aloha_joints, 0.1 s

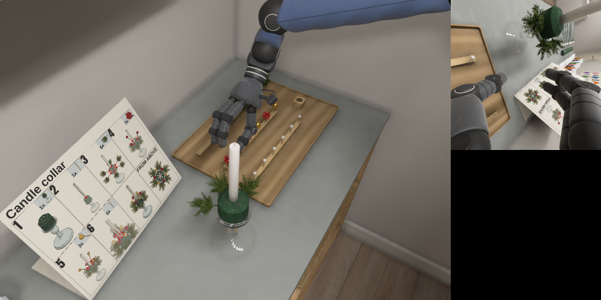R joints 66 63 -85 79 -60 40 32, 734 -432 175, -4 75 -66, 27 64 72, 72, tips 0 -48 177, 15 47 178, -15 46 178. Torso joints 919. Base. Camera 370 175 898, 36 -58 -73, -85 -53 0
[1.149, 1.102, -1.492, 1.380, -1.051, 0.699, 0.559, 0.47, 0.000, -0.048, 0.177, 0.015, 0.047, 0.178, -0.015, 0.046, 0.178, 0.919, 0.000, 0.000, 0.000]

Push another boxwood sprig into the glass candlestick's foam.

[1.199, 1.119, -1.496, 1.449, -1.081, 0.430, 0.741, 0.48, 0.000, -0.048, 0.176, 0.015, 0.047, 0.178, -0.015, 0.047, 0.178, 0.919, 0.000, 0.000, 0.000]
